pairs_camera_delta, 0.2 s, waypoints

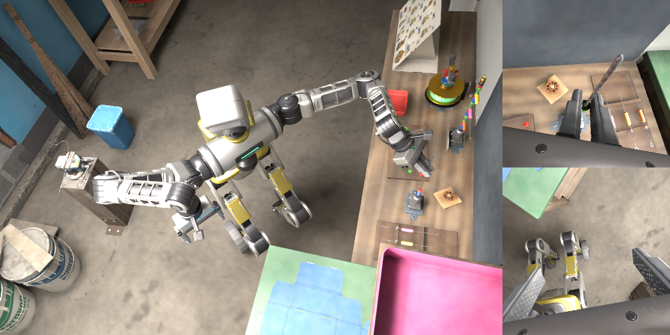R -140 181 1156, 19 51 84, -82 56 -16, 110. L 562 11 1225, 70 66 28, -57 75 -34, 11. Base. Camera 1388, -19 -51 -84

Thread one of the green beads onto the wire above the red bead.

L: position x=+8 y=+22 z=+36 rotation rx=+0.0 ry=-0.1 rz=+0.1 grip=-3 | base forward=+0 left=+0 turn_left=+0.0
